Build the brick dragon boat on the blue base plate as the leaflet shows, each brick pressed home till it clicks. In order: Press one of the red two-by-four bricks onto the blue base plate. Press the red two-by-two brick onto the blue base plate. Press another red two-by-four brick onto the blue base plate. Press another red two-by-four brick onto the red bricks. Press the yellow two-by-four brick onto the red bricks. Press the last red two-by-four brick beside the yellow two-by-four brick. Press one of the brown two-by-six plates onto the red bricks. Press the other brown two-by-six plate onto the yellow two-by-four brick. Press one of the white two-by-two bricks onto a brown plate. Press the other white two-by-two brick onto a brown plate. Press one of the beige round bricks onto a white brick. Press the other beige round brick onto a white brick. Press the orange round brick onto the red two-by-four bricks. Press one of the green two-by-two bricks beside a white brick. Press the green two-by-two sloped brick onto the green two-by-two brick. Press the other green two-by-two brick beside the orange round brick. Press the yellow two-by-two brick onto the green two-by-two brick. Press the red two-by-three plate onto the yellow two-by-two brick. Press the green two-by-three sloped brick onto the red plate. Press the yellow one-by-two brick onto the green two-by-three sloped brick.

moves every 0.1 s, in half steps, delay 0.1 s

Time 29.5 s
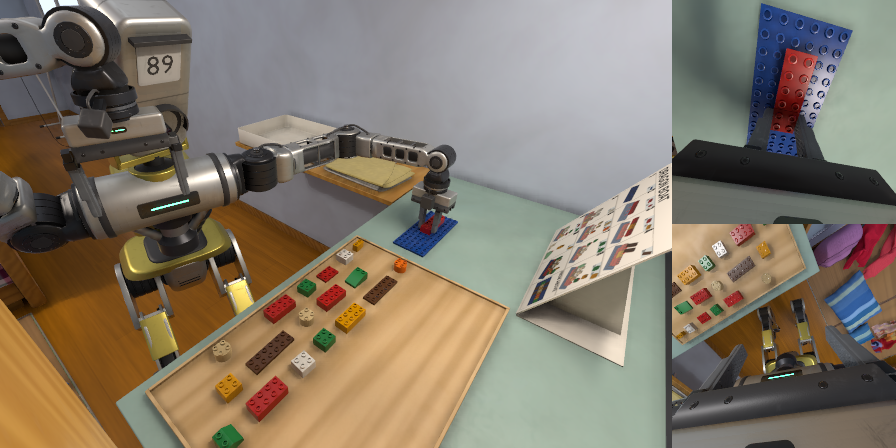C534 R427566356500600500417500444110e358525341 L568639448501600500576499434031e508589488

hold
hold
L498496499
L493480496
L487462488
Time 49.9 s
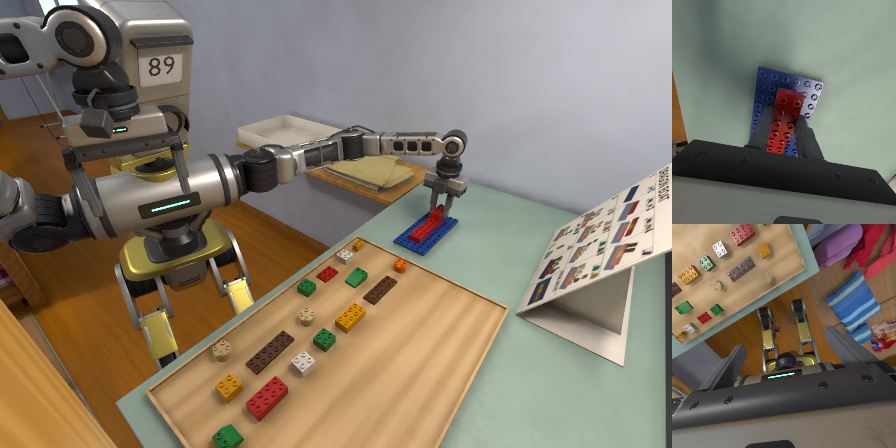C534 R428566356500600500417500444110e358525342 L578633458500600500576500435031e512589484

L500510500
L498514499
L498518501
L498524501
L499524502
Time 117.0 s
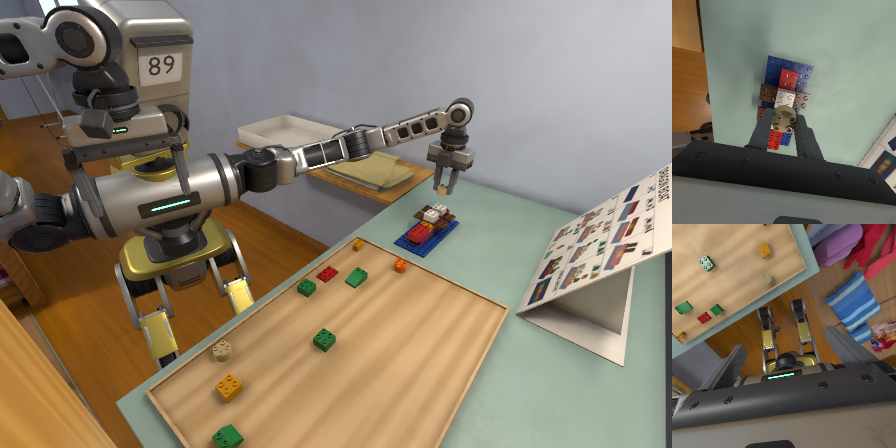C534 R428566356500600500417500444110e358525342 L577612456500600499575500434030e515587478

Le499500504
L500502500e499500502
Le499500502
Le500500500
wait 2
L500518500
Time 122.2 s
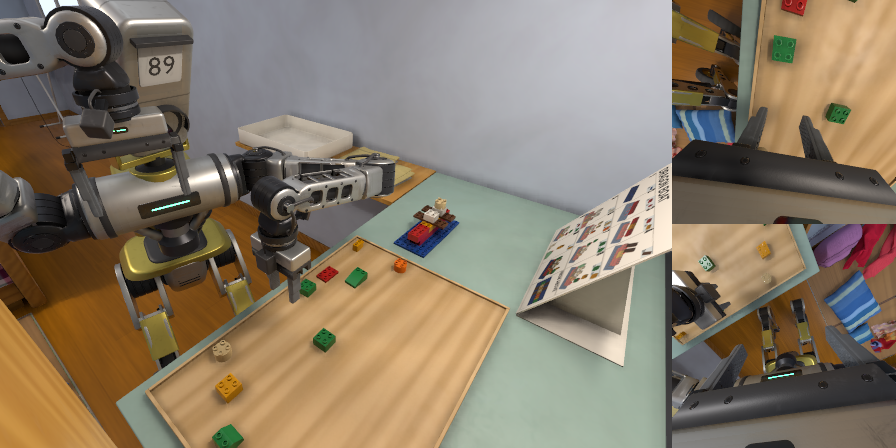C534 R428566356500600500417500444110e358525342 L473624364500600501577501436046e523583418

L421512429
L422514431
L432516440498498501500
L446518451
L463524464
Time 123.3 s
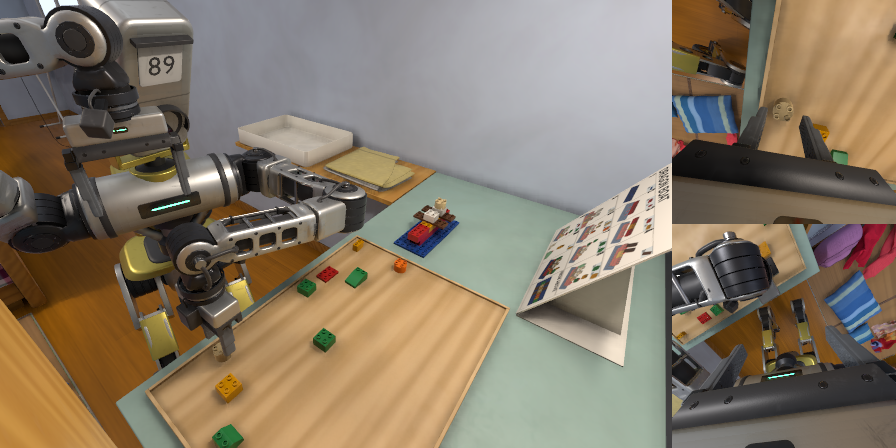C534 R428566356500600500417500444110e358525342 L448632342500600500578500437046e504585387

L499532502
L499534502
L500526500
L500514500
hold
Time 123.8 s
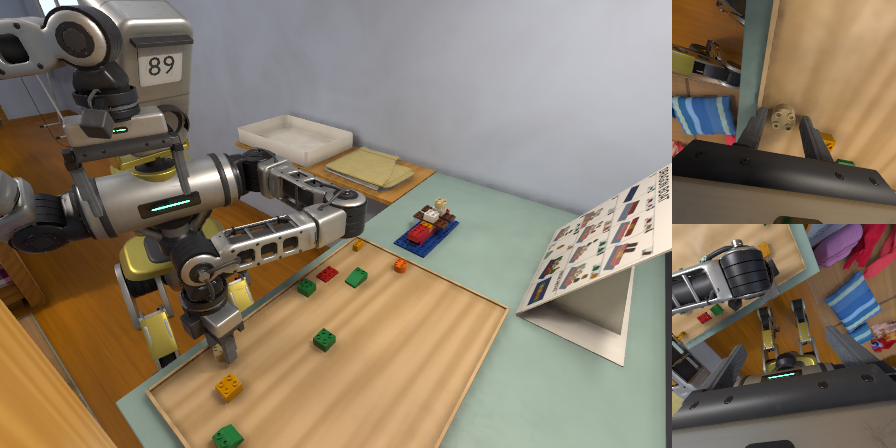C534 R428566356500600500417500444110e358525342 L448638342500600500578500437046e505589387

hold
L500500500500500500460
L500500500500500500460
L500500500500500500469
hold
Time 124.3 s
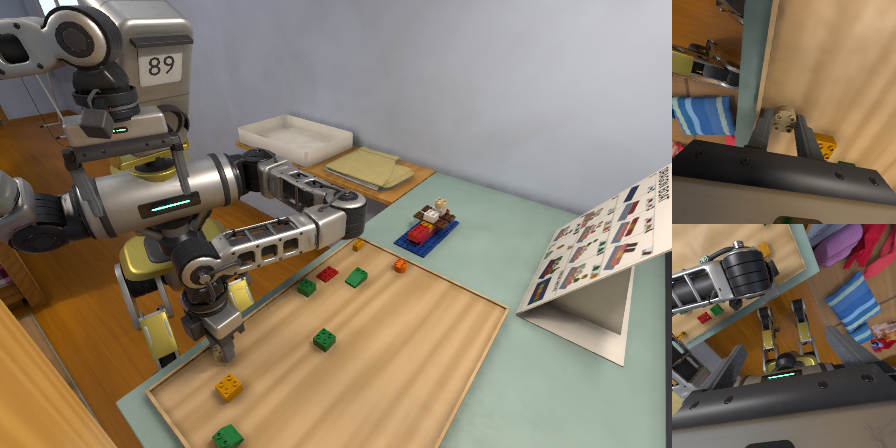C534 R428566356500600500417500444110e358525342 L448639343500600500578500437030e505589387

hold
L500502500
hold
L500504500
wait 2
L503482503e501484502
L512462510e509474511
L528450525e525476528
L546452541e538476547
L563464554
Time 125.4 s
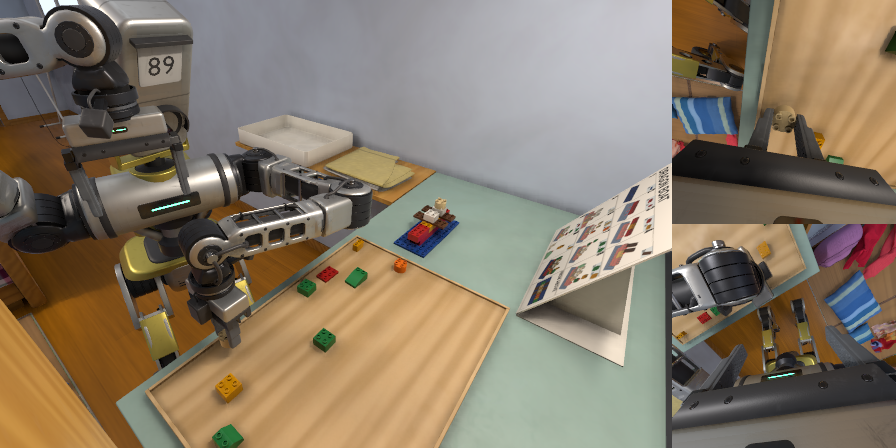C534 R428566356500600500417500444110e358525342 L453630346500600500578500437030e507585390

L574476561
L577484565
L578488569502502501500
L578488569
L578488567
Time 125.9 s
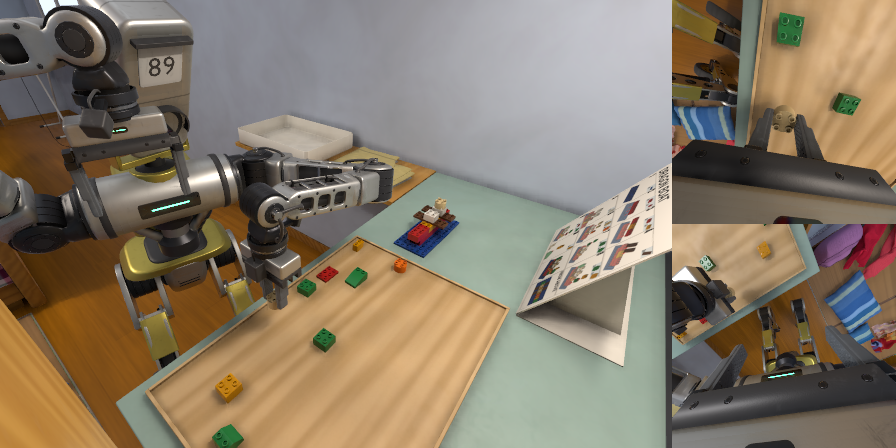C534 R428566356500600500417500444110e358525342 L473625364500600500577500437030e521584413

L578488567
L578488567e512500606
L578488567e504500606
L578488567e496502605
L578488567501502498500
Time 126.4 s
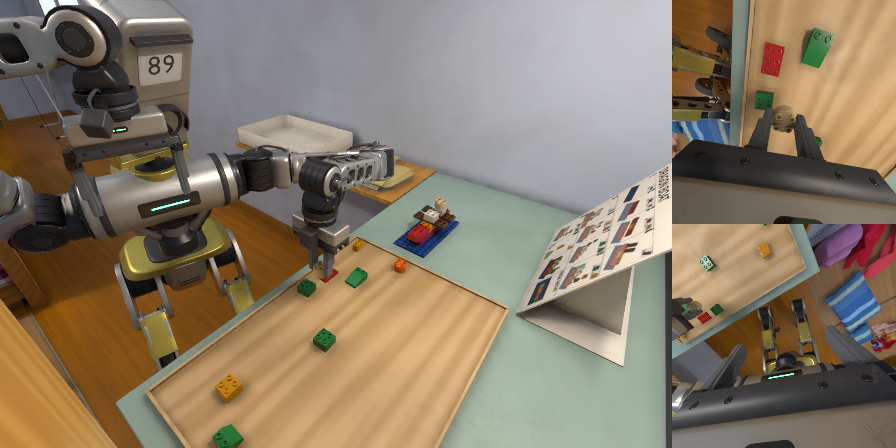C534 R428566356500600500417500444110e358524342 L495621383499600500577500437030e526585442

L578488567
L578488567
L578488567
L578488567
L578488567
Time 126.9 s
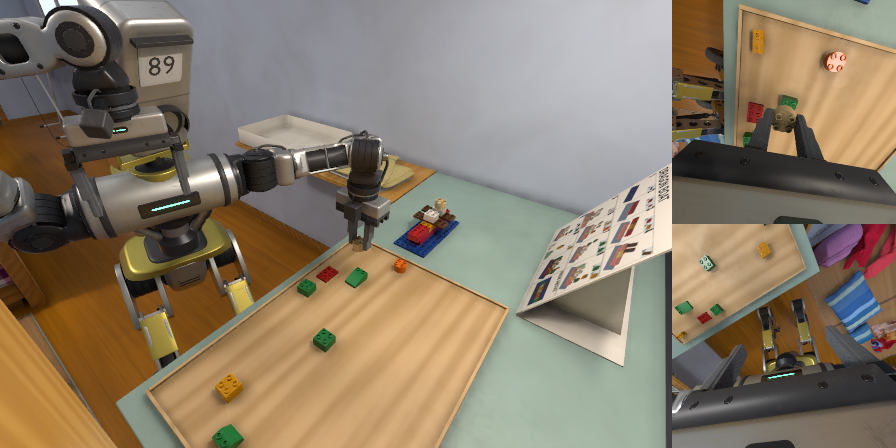C534 R428566356500600500417500444110e358525342 L517618402500600500577500436030e521587468

L578488567
L578488567
L578488567500502500500
L578488567
L578488567
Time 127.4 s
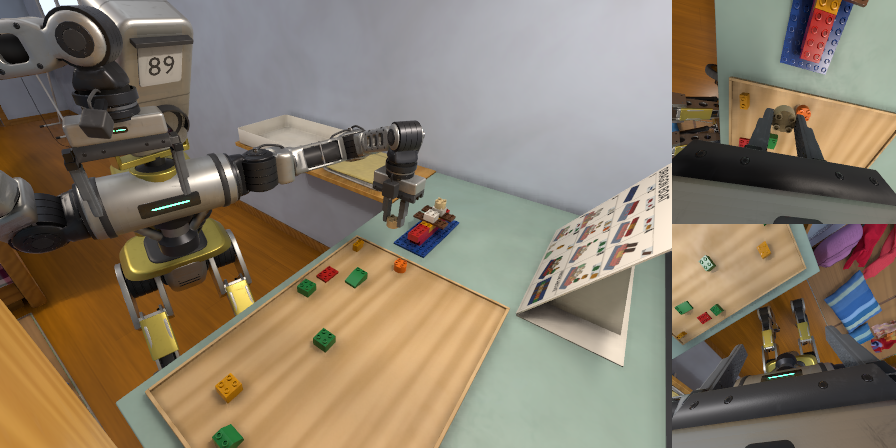C534 R428566356500600500417500444110e358525342 L538614420499600499576500435030e514588481

L579488565
L579488565
Re498500499 L577488565e500488500
L570492558e501488496
L562496552e507492490
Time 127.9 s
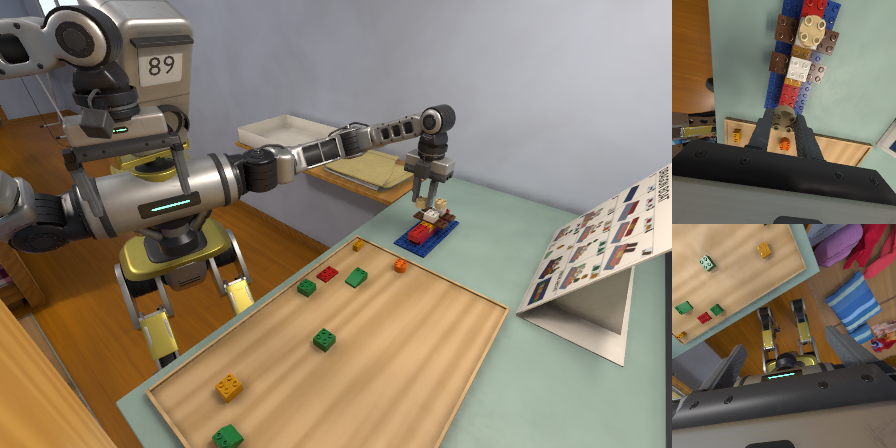C534 R428566356500600500417500444110e358525342 L559611439499600499576500435030e512587484

L547502537501502498500e508496488
L534508525e505500491
L519512512e501500496
L506512502e496496501
hold
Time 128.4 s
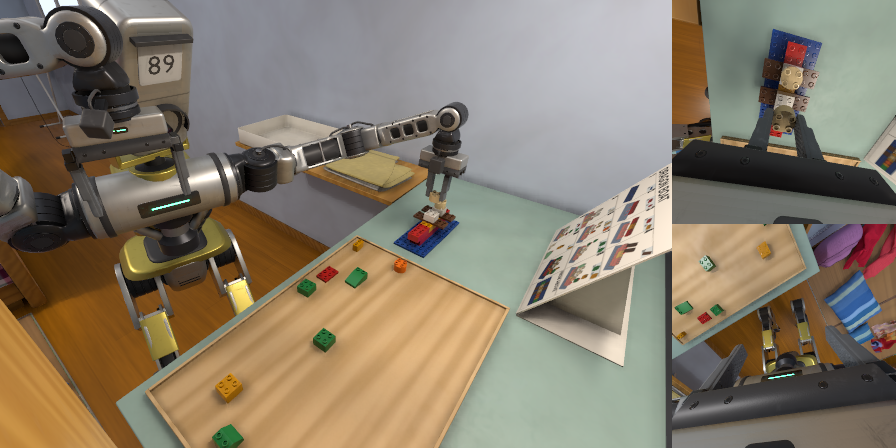C534 R428566356500600500417500444110e358524342 L569613447500600500576500435030e513586482

hold
hold
hold
L500518500
L500534500500502500500
L500536500
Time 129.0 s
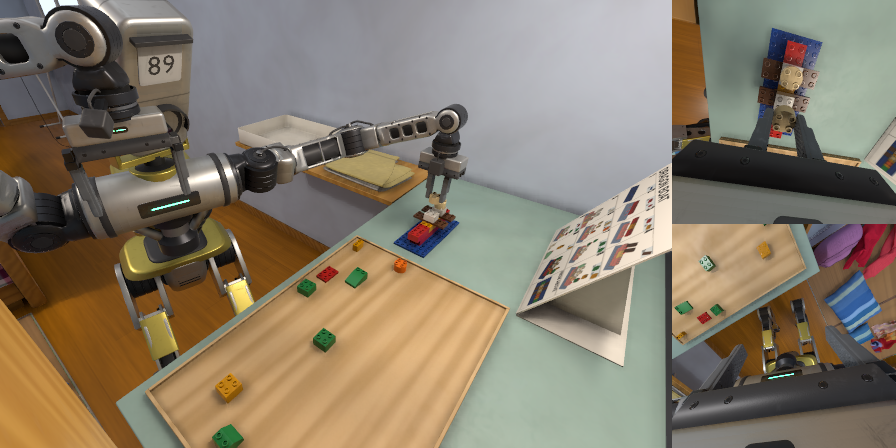C534 R428566356500600500417500444110e358524342 L569615447500600500576500435030e512586483

L500530500
L500520500
L500512500
L500512500
L500516500
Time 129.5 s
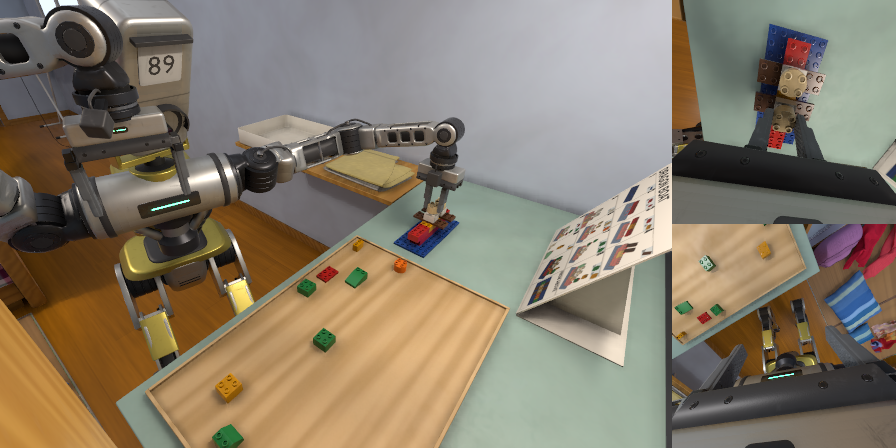C534 R428566356500600500417500444110e358524342 L569622447500600500575500434030e511585485

L500518500
L500522500
hold
hold
hold
L500508500
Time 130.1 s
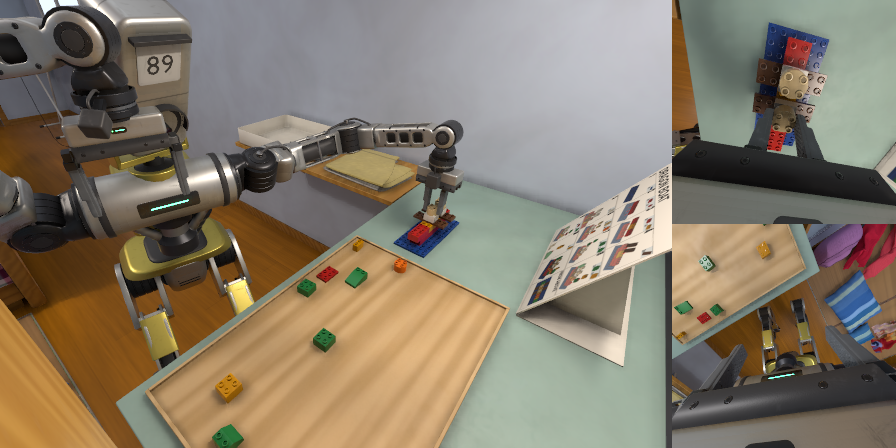C534 R427566356500600500417500444110e358524342 L569623447501600499575499434030e510584486

L500502500501500502516
L500500500
L500498500500500500500
hold
L500496500
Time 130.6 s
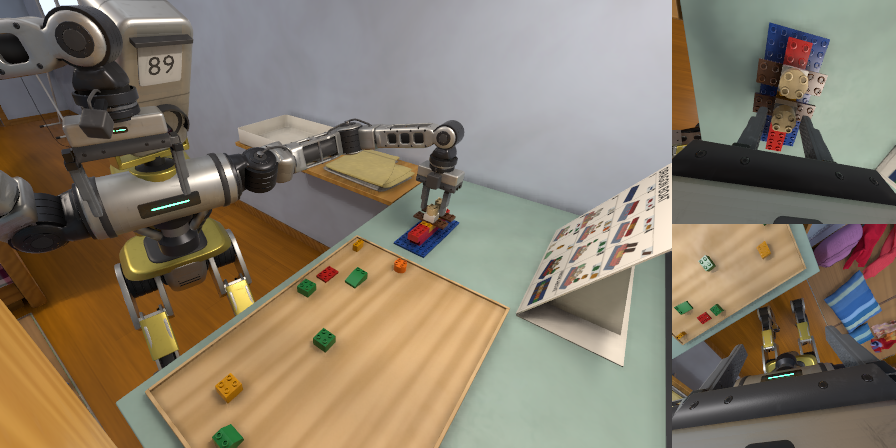C534 R428566356500600500417500444110e358525342 L569623447500600500575500434046e510585485

L497480497
L493462489
L479460467
L466472446500498500500
L456494431500496500500
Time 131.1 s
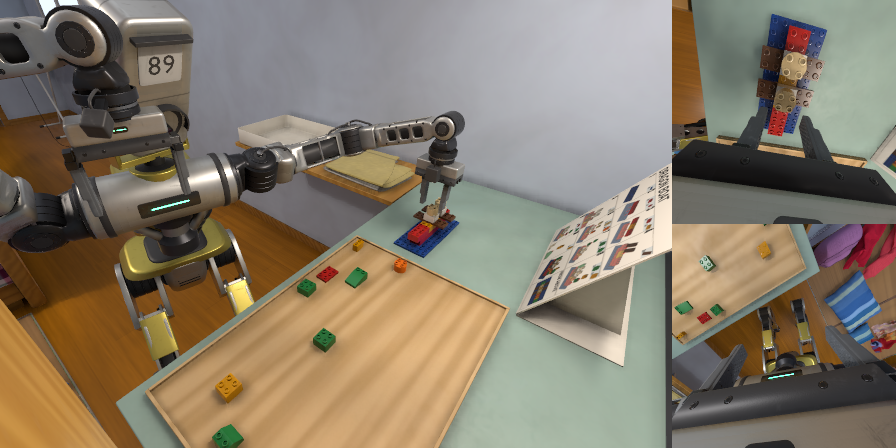C534 R428566356500600500417500444110e358524342 L566616442500600500575500434046e512585484

L448516422500494500500
L447528420500494500500
L447532420499494502500
L447534420499494502500
L450534423500494500500
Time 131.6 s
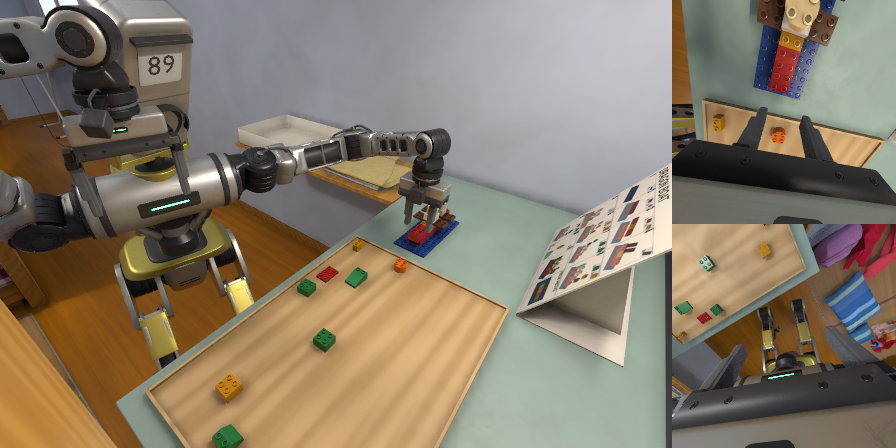C534 R428566356500600500417500444110e358524342 L551621420500600500579500439046e515587479

L455532433500496500500
L464532446499496502500
L477532464499496502500
L487530480
L495518490498498499500
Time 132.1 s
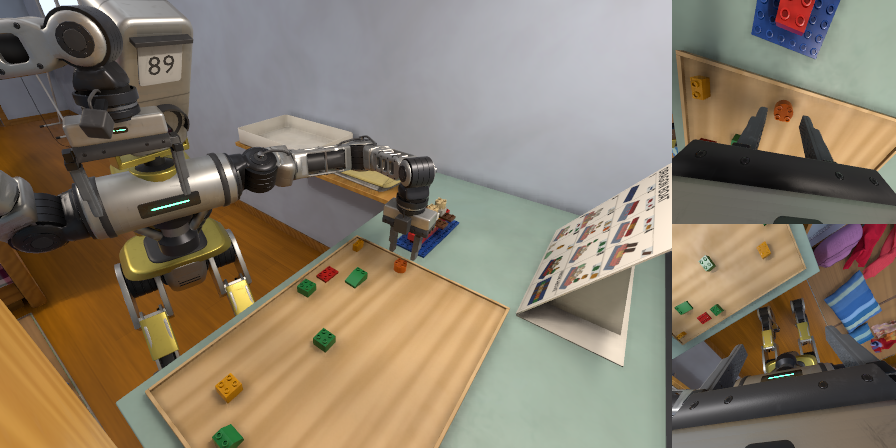C534 R428566356500600500417500444110e358524342 L542630405500600501581500442046e519592472

hold
hold
hold
hold
L500516500
L498532499
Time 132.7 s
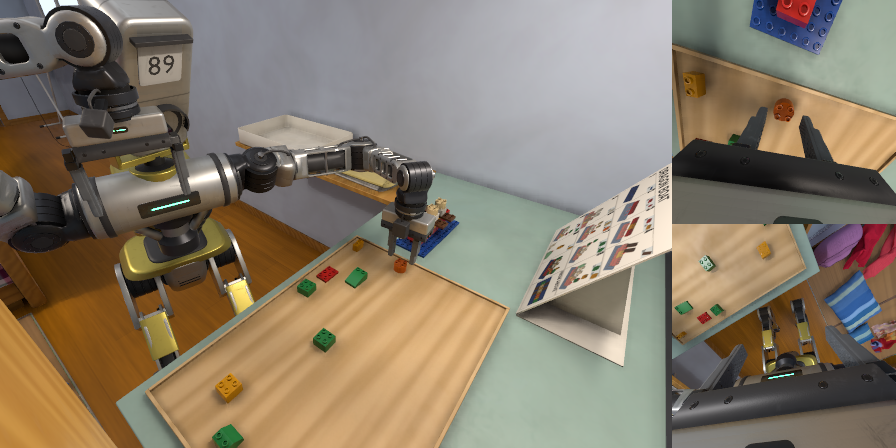C534 R428566356500600500417500444110e358524342 L541632405500600500582500443046e519592472

L498534499
L500526500
L500514500
hold
hold
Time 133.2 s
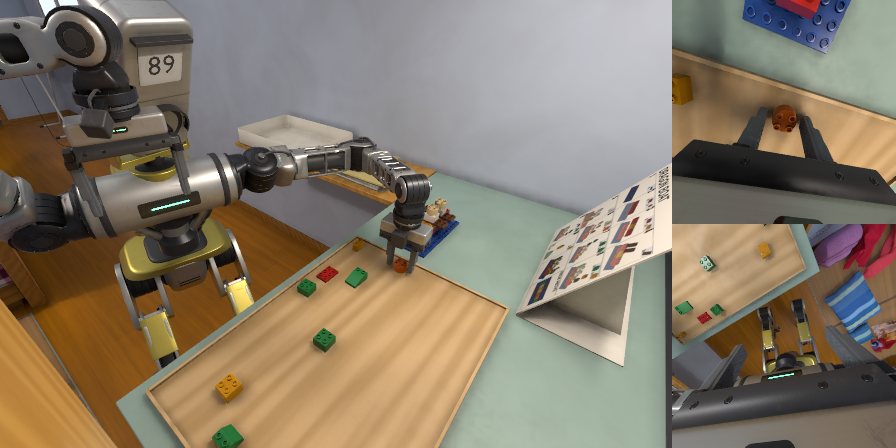C534 R428566356500600500417500444110e358524342 L541639405500600500582500442046e519593473

L502500501500500500460
L502500501500500500460
L500500500500500500466
hold
hold
L500502500
hold
L500504500
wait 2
L503484503
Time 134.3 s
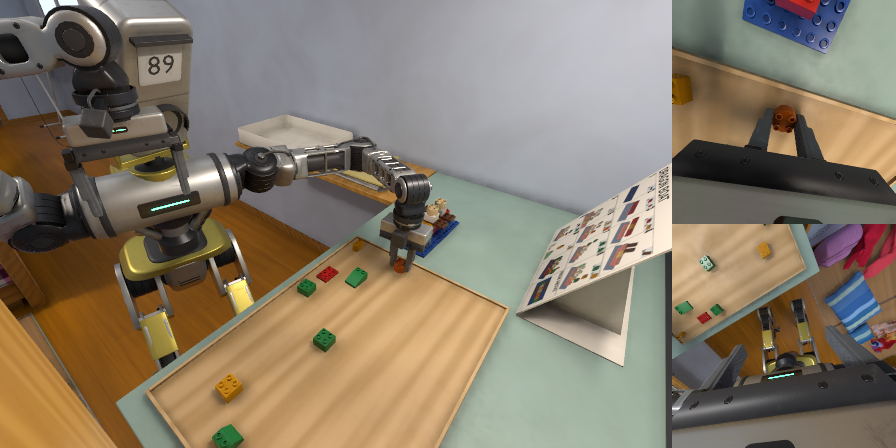C534 R428566356500600500417500444110e358524342 L541639405500600500582500442030e519593473

L505464510
L513448525
L525444541
L535450558500502500500
L542458569500504500500
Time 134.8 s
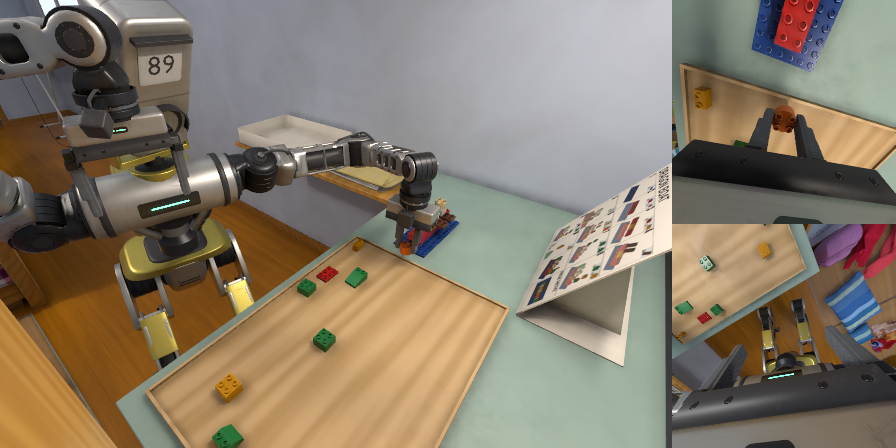C534 R428566356500600500417500444110e358524342 L546627412500600500582500442030e517590475

L546464576500506500500
L546470576500508500500
L542476571502508501500
L536482561502508499500
L528490548501506498500
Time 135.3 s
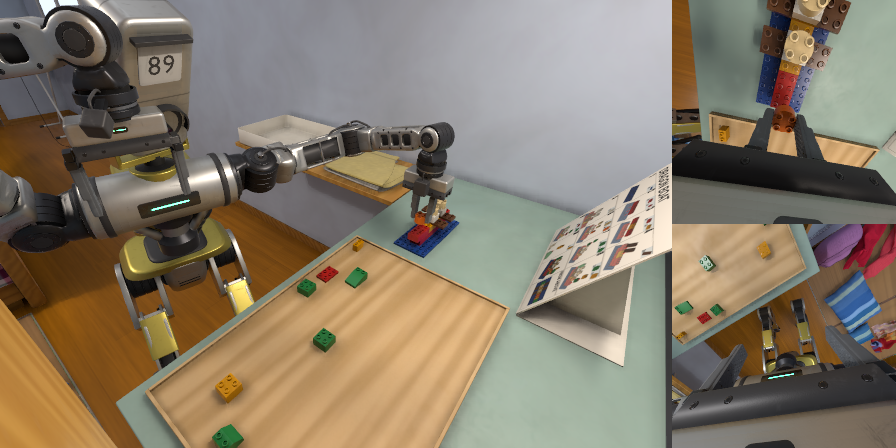C534 R428566356500600500417500444110e358524342 L558619432499600500578500437030e512585483

L519498535e495502509
L511506518500502500500e497504503
L505510506
L500508500
hold
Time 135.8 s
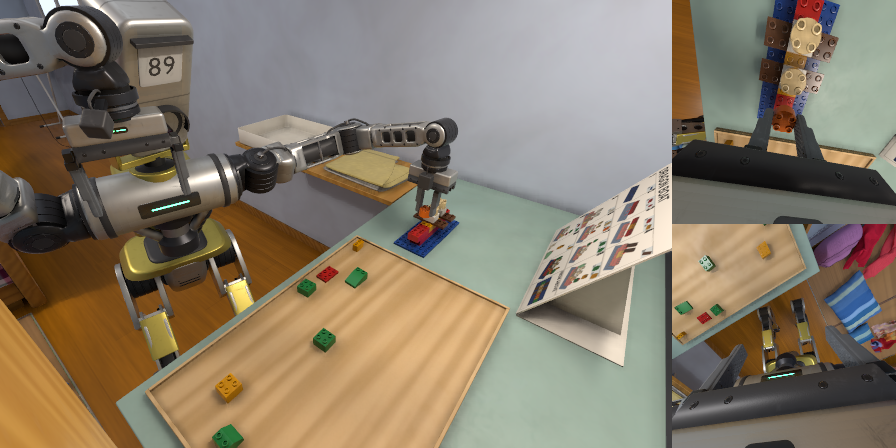C534 R428566356500600500417500444110e358525342 L561619438500600500576500435030e511585485

hold
hold
L500518500
L499534502
L499538502
L500530500
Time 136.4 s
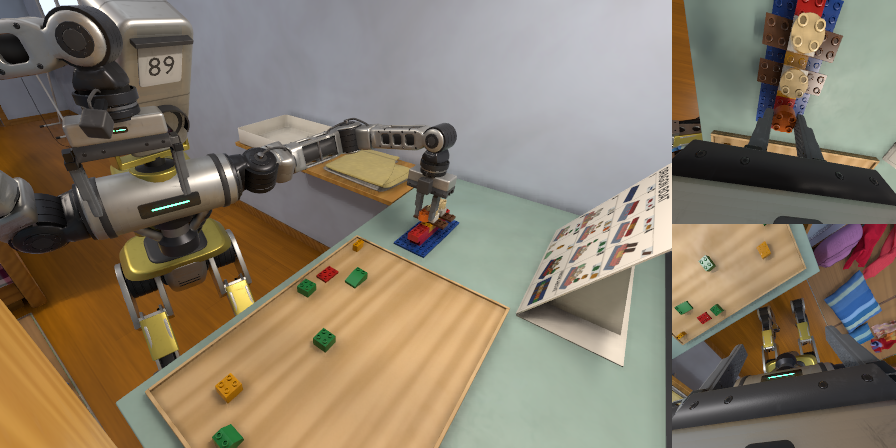C534 R428566356500600500417500444110e358525342 L561623438500600500576500435030e510584486

L500520500
L500512500
L500512500
L500516500
L500518500
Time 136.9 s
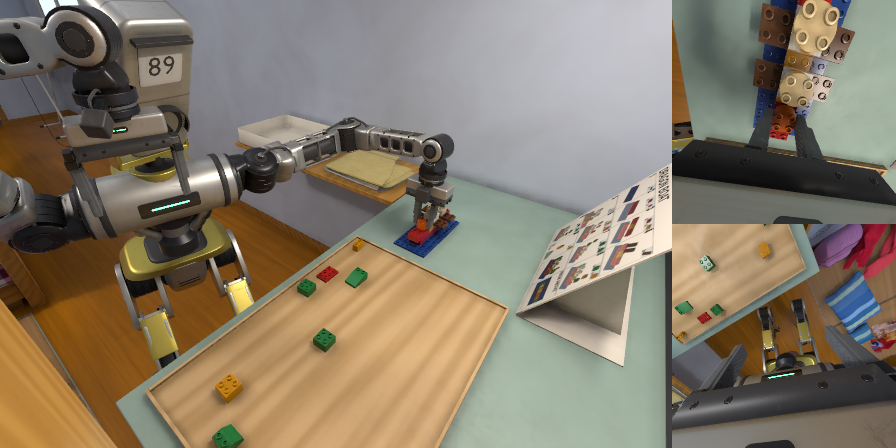C534 R428566356500600500417500444110e358525342 L561629438500600500576500435030e509583487

L500522500
hold
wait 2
L500508500
L500500500502500501516
hold
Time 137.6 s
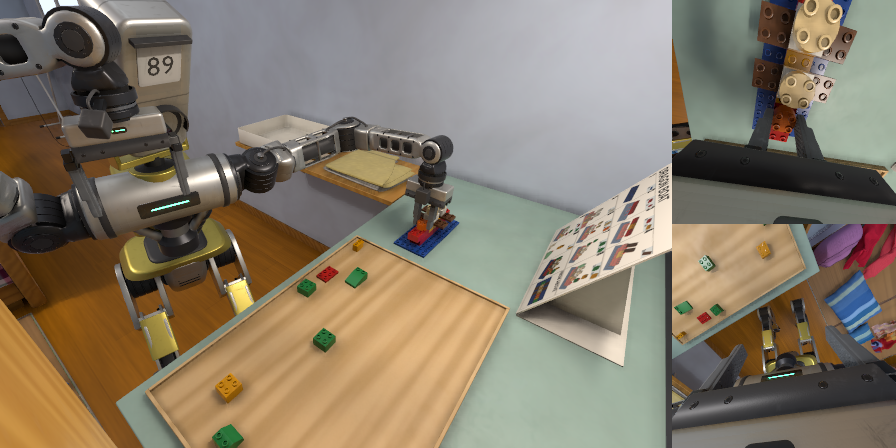C534 R427566356500600500417500444110e358525342 L561629438500600499576499435030e509583487

hold
hold
L500496500
L498478499
L495458496
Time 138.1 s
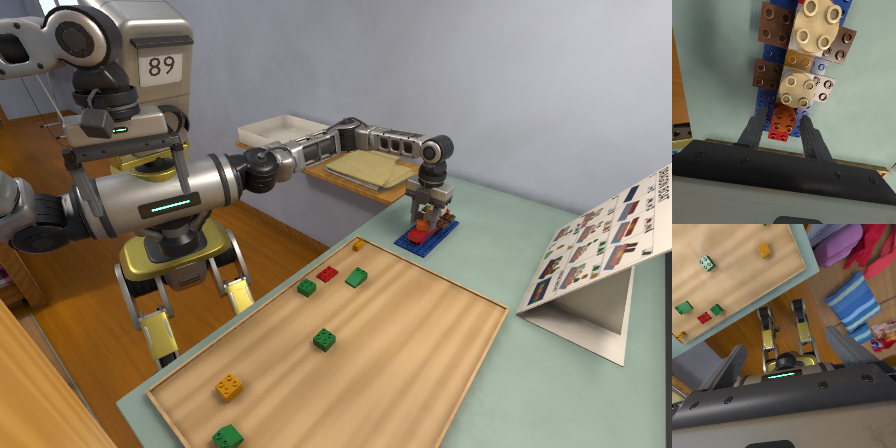C534 R428566356500600500417500444110e358525342 L561629438500600500576500435046e509583487

L479448486
L460448472
L440466457
L426488449
L420502445499498502500
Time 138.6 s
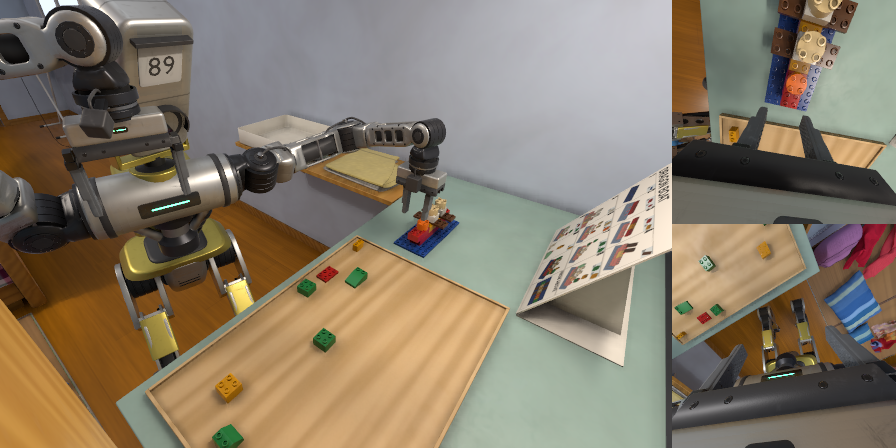C534 R428566356500600500417500444110e358525342 L550617430501600500576500435046e510584486

L419510443499496502500
L417514442499496502500
L417514442499496502500
L417514442
L417514442499498502500
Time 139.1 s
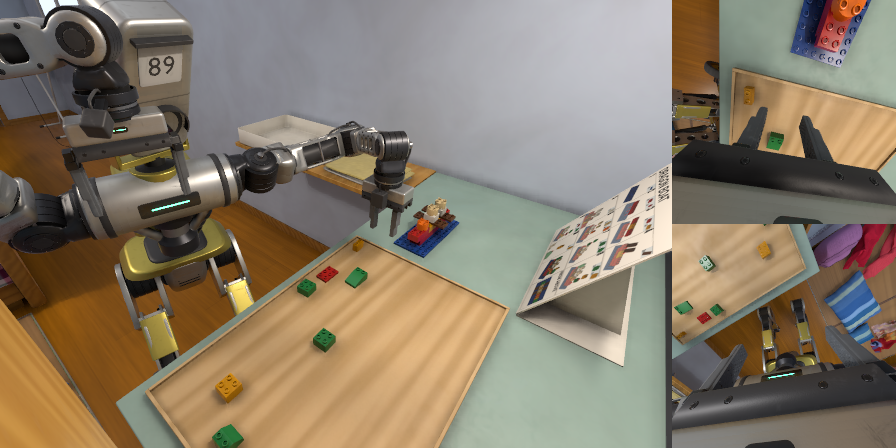C534 R428566356500600500417500444110e358525342 L528620415501600500578500437046e512585483

L418514444499496502500
L418514444e535528439
L419514443500496500500e536526429
L419514443500496500500
L419514443499496502500
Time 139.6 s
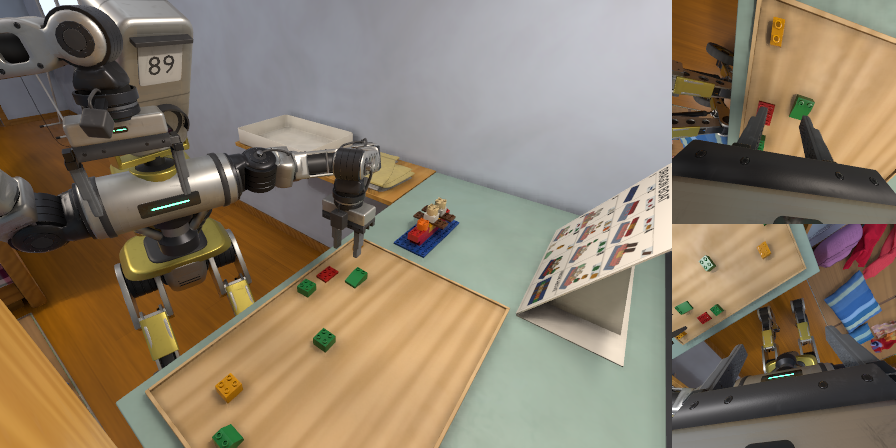C534 R428566356500600500417500444110e358524342 L505624399501600500580500440046e521593467

L420516445e520506410
L431518452499496502500e513492422
L443520460e508494438
L460526473500498500500e504496457
L477524485e501502475
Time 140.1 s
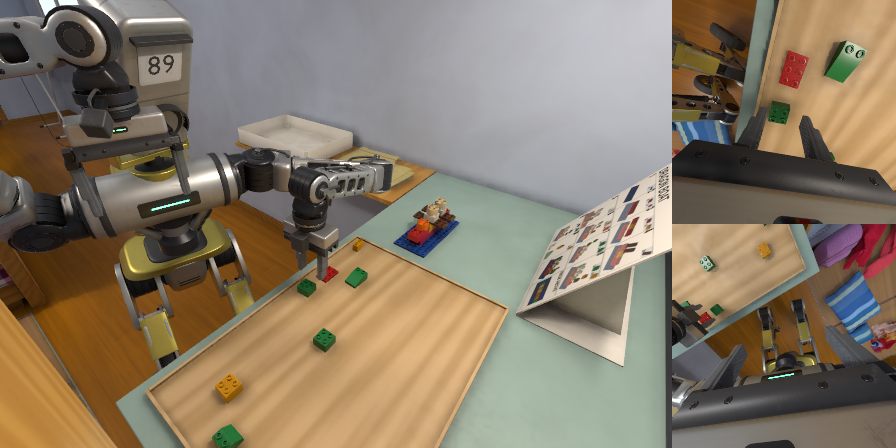C534 R428566356500600500417500444110e358524342 L486629386500600500582500442046e526595444

L490514493e500500492
hold
hold
hold
L500516500
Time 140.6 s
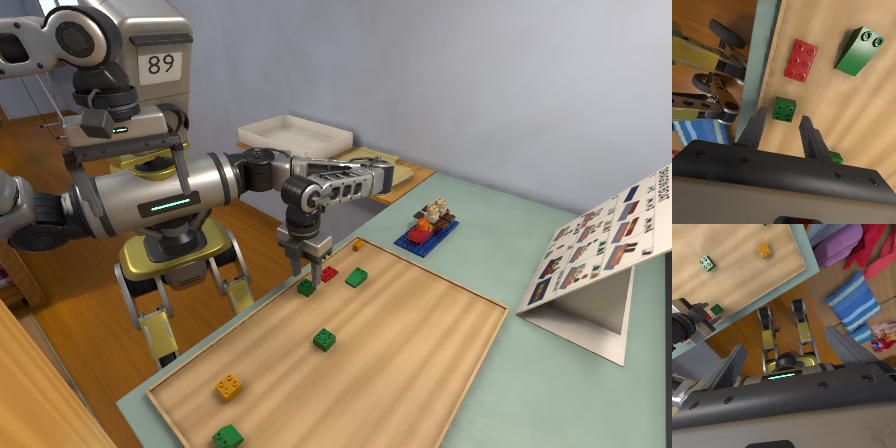C534 R428566356500600500417500444110e358524342 L484631385500600500582500443046e526594440

L501532498
L500534500
L500528500
L500516500
L500504500
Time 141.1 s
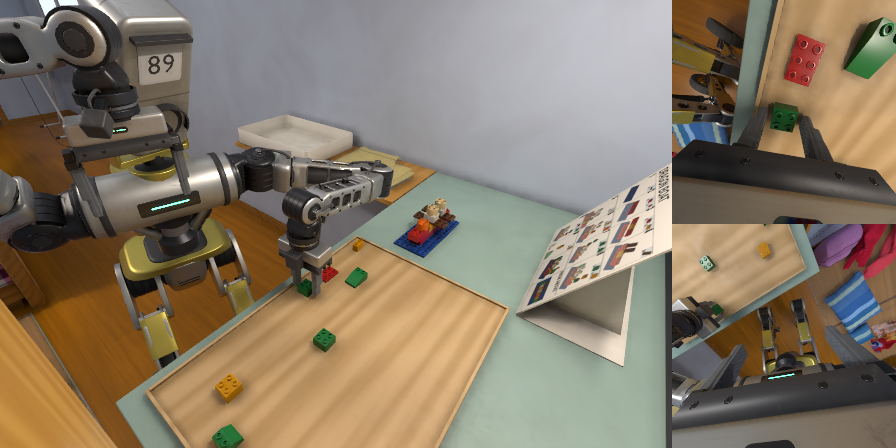C534 R428566356500600500417500444110e358524342 L484639385500600500582500442046e526597442

hold
L500500500500500500460
L500500500500500500460
L500500500500500500469
hold
